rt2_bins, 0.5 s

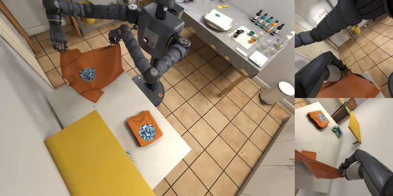R 624 -258 399, 29 -5 -95, 34 94 6, 0, tips 16 40 125, 23 51 126, 7 50 126, -12 47 122, -27 49 110. L 285 -176 319, -2 -11 -99, 17 98 -11, 0, tips 14 -46 124, 22 -54 127, 3 -50 127, -12 -47 122, -28 -49 110. Base. Camera 812 458 1040, -42 -21 -89, -65 75 13

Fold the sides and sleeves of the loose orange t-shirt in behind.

0 117 129 178 122 116 141 254 128 128 128 128 128 128 128 128 128 128 128 128 128 128 128 115 120 173 121 129 128 254 128 128 128 128 128 128 128 128 128 128 128 128 128 128 128 128 128 128
